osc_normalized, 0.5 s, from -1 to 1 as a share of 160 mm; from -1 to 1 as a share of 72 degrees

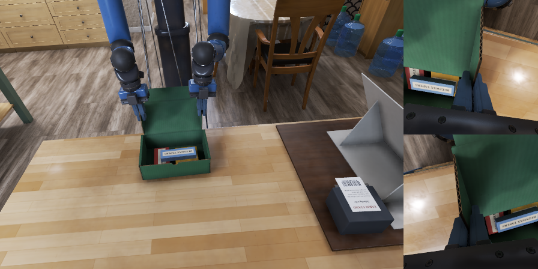R 420 -114 138, 8 7 -99, -1 100 7, 7. L 416 114 140, 9 -8 -99, -6 99 -9, 6. Base. Camera 1165 101 705, -74 1 -67, 5 100 -4

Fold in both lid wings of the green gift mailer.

[-0.001, 0.064, 0.000, -0.167, -0.016, 0.068, -0.07, 0.002, -0.058, 0.002, 0.175, -0.010, -0.070, -0.07, 0.000, 0.000, 0.000]
